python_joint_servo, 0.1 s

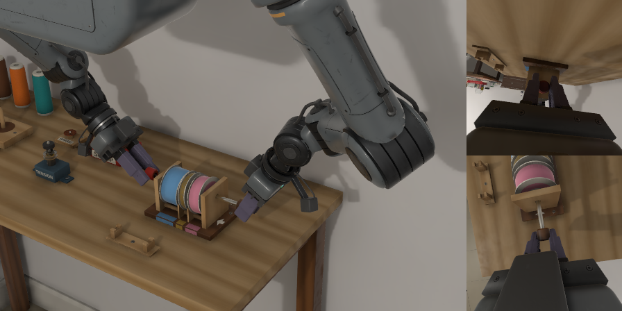R joints 15 28 -56 83 -47 -25 10, 330 -44 63, 0 50 -87, 100 0 0, 23. L joints 25 47 -75 72 -34 25 6, 329 200 59, 0 -77 -64, 100 0 1, 23. Torso joints 678. Base. Camera -690 -705 909, 71 48 -51, 55 -83 -2
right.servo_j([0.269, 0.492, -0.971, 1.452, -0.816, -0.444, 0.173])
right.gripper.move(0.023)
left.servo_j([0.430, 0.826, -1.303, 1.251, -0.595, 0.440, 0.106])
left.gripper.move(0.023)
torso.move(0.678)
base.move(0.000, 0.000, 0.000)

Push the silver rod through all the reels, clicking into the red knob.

right.servo_j([0.278, 0.442, -0.987, 1.429, -0.802, -0.471, 0.176])
right.gripper.move(0.000)
left.servo_j([0.429, 0.828, -1.302, 1.255, -0.595, 0.439, 0.107])
left.gripper.move(0.000)
